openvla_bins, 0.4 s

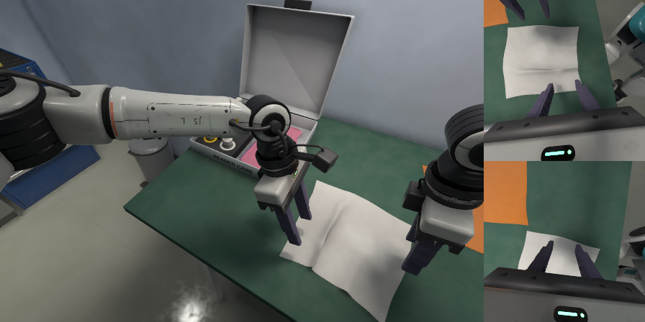R 323 171 402, 18 77 61, -57 59 -57, 56. L 124 139 454, 34 79 51, -51 62 -60, 55. Base. Head -5 46. Camera 482, 0 -70 -72

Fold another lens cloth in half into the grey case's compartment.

128 128 128 128 129 129 112 134 150 140 128 131 132 110 128 128 128 128 128
